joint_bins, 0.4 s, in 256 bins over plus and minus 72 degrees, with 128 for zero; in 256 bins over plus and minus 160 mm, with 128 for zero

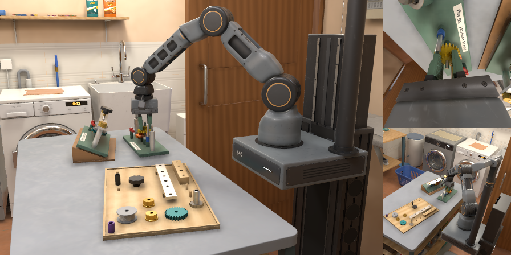R joints 44 38 92 0 50 -125, 424 -345 88, 0 1 -100, 99 -16 0, 22. Torso joints 537. Base. Camera 804 1060 439, -36 -90 -24, -93 38 0

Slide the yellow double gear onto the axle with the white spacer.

128 131 129 128 124 128 0 128 128 128 128
